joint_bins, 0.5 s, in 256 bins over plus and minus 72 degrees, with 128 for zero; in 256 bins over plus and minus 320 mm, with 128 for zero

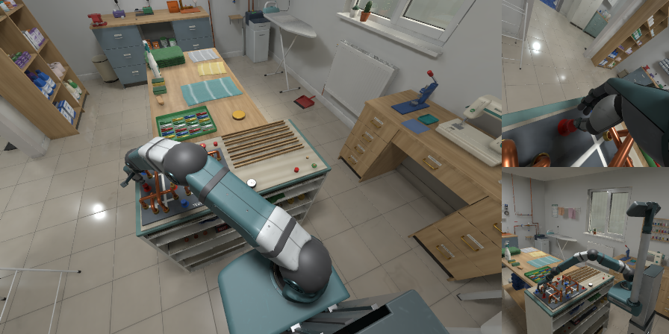R joints -36 60 66 17 0, 646 445 82, 0 0 -100, 81 59 0, 15, tips 16 32 124, 24 62 125, 7 62 125. Torso joints 727. Base. Head -21 51. Camera 11 147 792, 58 -22 -78, -35 -94 0

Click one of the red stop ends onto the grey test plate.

128 129 128 128 128 43 128 127 129 128 129 129 128 128 129 128 128 128 128 128 128
